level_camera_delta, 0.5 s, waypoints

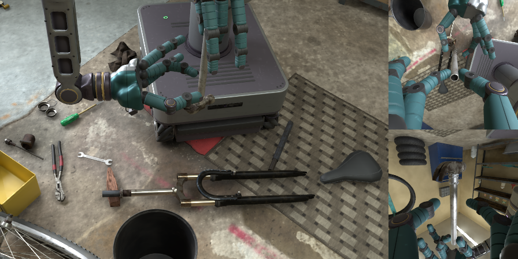R 50 870 910, 99 1 11, -11 -1 99, 70, tips 0 -51 232, 37 165 206, 0 48 235, -37 164 207. L 85 681 910, 0 100 -1, -35 1 94, 15, tips 0 27 232, 37 -124 232, 0 -17 234, -37 -124 232. Camera 1402, 5 76 65, 100 -7 0

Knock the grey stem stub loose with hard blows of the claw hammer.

R498514500500501499499t500500500i500501499m500500500r500500500 L500499500501540500485t500481493i500500500m500528487r500500500
